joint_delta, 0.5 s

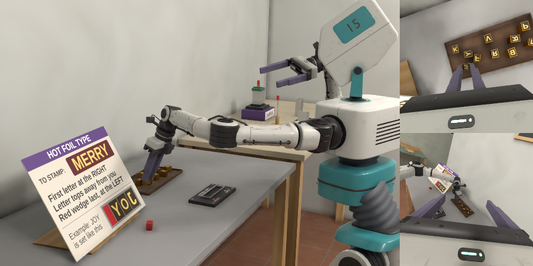R joints 78 18 -30 123 -109 76 11, 397 74 398, 39 90 -22, 91 -33 26, 128. L joints 100 68 -99 78 -100 75 30, 567 533 49, 32 18 -93, 31 -95 -7, 25. Torso joints 275. Base. Camera -892 1556 644, 73 -64 -23, -66 -75 1

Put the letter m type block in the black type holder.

L555588530710522604280490 B500500500
